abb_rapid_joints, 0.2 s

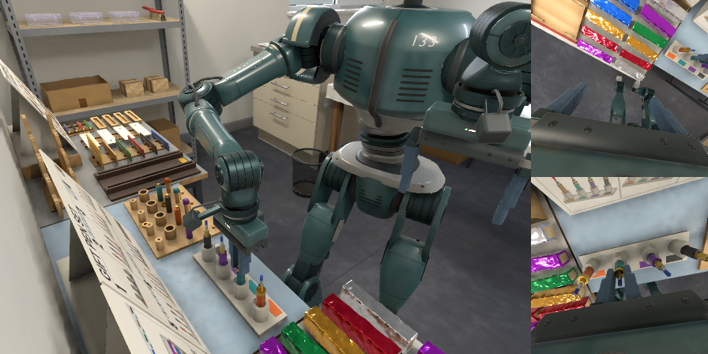R joints 67 26 -81 89 -111 88 -103, 476 -94 876, 0 0 -100, -26 -97 0, 16. L joints 107 54 -91 121 -74 96 -112, 371 200 1101, 0 0 -100, 0 -100 0, 110. Torso joints 439. Base. Camera 837 224 1355, -70 -51 -51, -60 80 2
T_ROB_R: MoveAbsJ [66.6,26.1,-81.1,88.6,-111.2,87.8,-103.5], vmax, fine, tool0;
T_ROB_R: g_MoveTo 16.0;
T_ROB_L: MoveAbsJ [107.4,54.0,-90.9,120.8,-74.5,96.0,-112.4], vmax, fine, tool0;
T_ROB_L: g_MoveTo 110.0;
Set_torso [438.6];
Set_base [0.0,0.0,0.0];

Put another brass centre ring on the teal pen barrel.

T_ROB_R: MoveAbsJ [66.2,26.0,-81.3,88.3,-111.5,87.3,-103.7], vmax, fine, tool0;
T_ROB_R: g_MoveTo 0.0;
